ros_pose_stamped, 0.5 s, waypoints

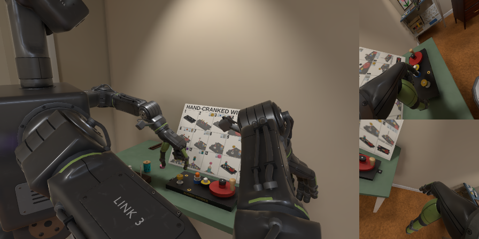R 433 -332 967, -1 0 -100, 100 1 -1, 96, tips 15 -12 123, 21 106 124, 4 106 125, -13 107 122, -28 104 102. L 415 82 892, -1 0 -100, -59 80 0, 48, tips 15 -3 123, 15 -89 123, 6 -43 75, -10 -40 66, -21 -39 60. Base. Camera 17 -589 1264, 52 82 -24, 85 -53 -1
right_pose: {position: {x: 0.4334, y: -0.3320, z: 0.9672}, orientation: {x: -0.705, y: -0.709, z: 0.002, w: 0.004}}
right_gripper: {position: 0.0960}
right_thumb: {thumb_x: 0.0150, thumb_y: -0.0121, thumb_z: 0.1231}
right_index: {index_x: 0.0211, index_y: 0.1057, index_z: 0.1242}
right_middle: {middle_x: 0.0040, middle_y: 0.1064, middle_z: 0.1253}
right_ring: {ring_x: -0.0125, ring_y: 0.1067, ring_z: 0.1216}
right_little: {little_x: -0.0281, little_y: 0.1044, little_z: 0.1022}
left_pose: {position: {x: 0.4150, y: 0.0816, z: 0.8923}, orientation: {x: 0.313, y: -0.950, z: 0.000, w: 0.004}}
left_gripper: {position: 0.0481}
left_thumb: {thumb_x: 0.0148, thumb_y: -0.0028, thumb_z: 0.1234}
left_index: {index_x: 0.0149, index_y: -0.0885, index_z: 0.1227}
left_middle: {middle_x: 0.0063, middle_y: -0.0433, middle_z: 0.0745}
left_ring: {ring_x: -0.0097, ring_y: -0.0405, ring_z: 0.0657}
left_little: {little_x: -0.0209, little_y: -0.0392, little_z: 0.0597}
base: {forward: 0.0000, left: 0.0000, turn_left: 0.000}

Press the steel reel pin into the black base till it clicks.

right_pose: {position: {x: 0.4330, y: -0.3318, z: 0.9674}, orientation: {x: -0.704, y: -0.710, z: -0.001, w: 0.001}}
right_thumb: {thumb_x: 0.0149, thumb_y: -0.0120, thumb_z: 0.1231}
right_index: {index_x: 0.0211, index_y: 0.1056, index_z: 0.1243}
right_ring: {ring_x: -0.0126, ring_y: 0.1067, ring_z: 0.1216}
right_little: {little_x: -0.0282, little_y: 0.1043, little_z: 0.1022}
left_pose: {position: {x: 0.3749, y: 0.1306, z: 0.8923}, orientation: {x: 0.238, y: -0.971, z: 0.000, w: 0.002}}
left_gripper: {position: 0.0180}
left_thumb: {thumb_x: 0.0169, thumb_y: -0.0239, thumb_z: 0.1066}
left_index: {index_x: 0.0173, index_y: -0.0661, index_z: 0.1081}
left_middle: {middle_x: 0.0062, middle_y: -0.0435, middle_z: 0.0755}
left_ring: {ring_x: -0.0097, ring_y: -0.0405, ring_z: 0.0651}
left_little: {little_x: -0.0207, little_y: -0.0392, little_z: 0.0598}
base: {forward: 0.0001, left: -0.0002, turn_left: 0.000}
